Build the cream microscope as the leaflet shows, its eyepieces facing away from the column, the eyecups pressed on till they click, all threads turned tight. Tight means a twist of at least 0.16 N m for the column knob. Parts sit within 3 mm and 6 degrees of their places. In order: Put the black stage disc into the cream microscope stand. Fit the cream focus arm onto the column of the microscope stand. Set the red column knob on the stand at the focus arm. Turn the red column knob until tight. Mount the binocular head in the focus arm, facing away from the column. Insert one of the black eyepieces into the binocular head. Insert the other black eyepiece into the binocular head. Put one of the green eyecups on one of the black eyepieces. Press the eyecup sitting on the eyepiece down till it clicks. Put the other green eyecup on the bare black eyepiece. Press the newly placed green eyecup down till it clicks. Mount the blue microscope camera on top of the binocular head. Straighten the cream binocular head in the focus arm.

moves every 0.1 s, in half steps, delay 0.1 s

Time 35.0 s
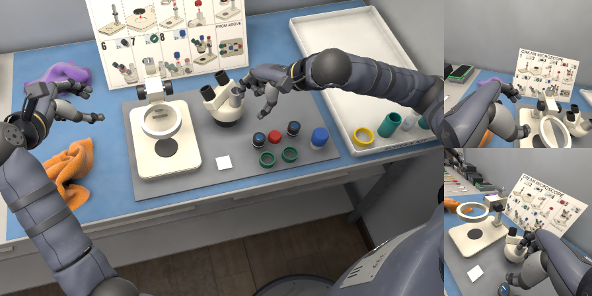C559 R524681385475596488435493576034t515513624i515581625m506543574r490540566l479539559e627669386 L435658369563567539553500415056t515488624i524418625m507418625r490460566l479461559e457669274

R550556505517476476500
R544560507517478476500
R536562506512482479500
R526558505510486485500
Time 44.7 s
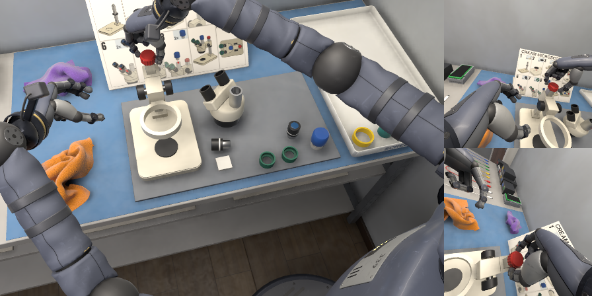C559 R461659404500600500408500540023t511521625i518573625m507545569r490542562l478541555e556635374 L435658369563567539553500415056t515488624i524418625m507418625r490460566l479461559e457669274

Rt485509499i514491499
Rt494510499i505491499
Rt505512500i497489498
Rt512515499i492486496
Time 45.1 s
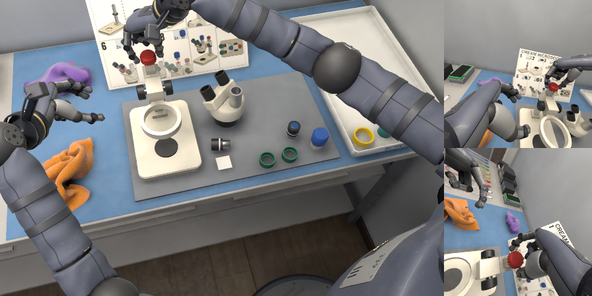C559 R461659404500600500408500540008t495531624i533563625m507545569r490542562l478541555e556635374 L435658369563567539553500415056t515488624i524418625m507418625r490460566l479461559e457669274

Rt514510500i492488497
hold
Rt513509499i492489496
Rt513510498i492489495
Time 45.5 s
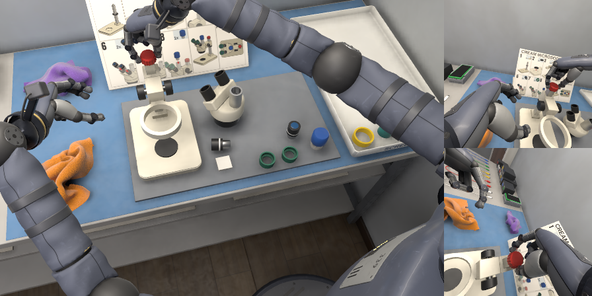C559 R461659404500600500408500540009t500530625i530563626m507545569r490542562l478541555e556635374 L435658369563567539553500415056t515488624i524418625m507418625r490460566l479461559e457669274

Rt514511497i492489495
Rt515513496i492488495
Rt514514496i493487496
Rt513515496i494486496
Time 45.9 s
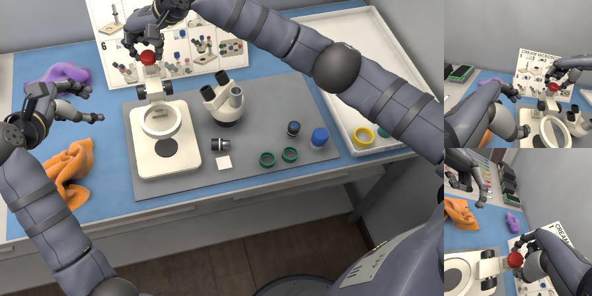C559 R461659404500600500408500540015t507526625i523567625m507545569r490542562l478541555e556635374 L435658369563567539553500415056t515488624i524418625m507418625r490460566l479461559e457669274

Ri495485496
Rt503500499i495500499
Rt501497499i498503499
Rt500496499i500504499
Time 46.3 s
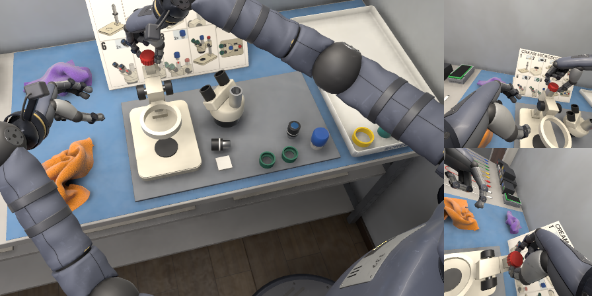C559 R461659404500600500408500540019t514523625i515570625m507545569r490542562l478541555e556635374 L435658369563567539553500415056t515488624i524418625m507418625r490460566l479461559e457669274

Rt497497500i503503500
Rt490500500i509500500
Rt484505500i515495500
Rt484509500i516491500
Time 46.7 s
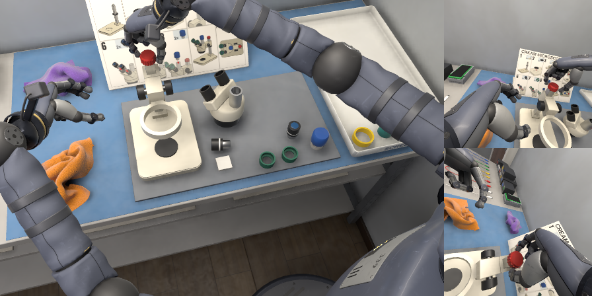C559 R461659404500600500408500540023t507521624i521572625m507545569r490542562l478541555e556635374 L435658369563567539553500415056t515488624i524418625m507418625r490460566l479461559e457669274

Rt491510500i510491500
Rt501512500i500490499
Rt510515499i493487497
Rt512515499i491485496
